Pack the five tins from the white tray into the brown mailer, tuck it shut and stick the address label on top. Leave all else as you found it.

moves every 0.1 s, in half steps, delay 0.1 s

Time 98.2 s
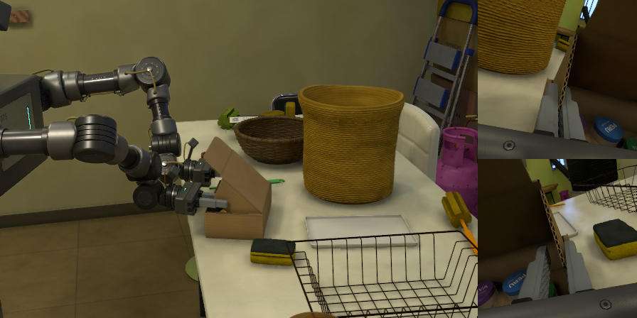C520 R483683651598505481481504402018e406627620 L492682702599504488488496401002e425620757

R444494509500498503500
R425482514499492506500
R426462511499484508500e476560398
R439442506498478514500e474502399
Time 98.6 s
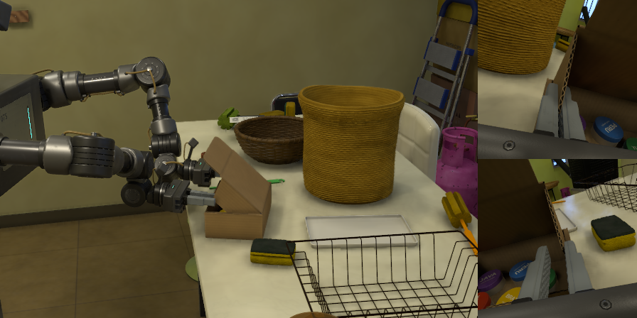C520 R471681653598509485484503401018e403641604 L492682703599503488488496401002e425620756

R455428507498472517500e478438419
R465420514497468520500e481386442
R474416522496468521482e475360457
R490410530496470521500e465362461
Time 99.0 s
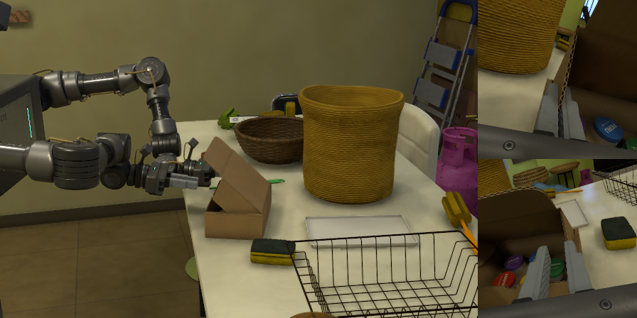C520 R463668654598519501501501400018e400630592 L492682702599504488488496401002e425620757

R507408540496472518500
R525410549498474514500
R545432559498476511500
R567468562500480507500
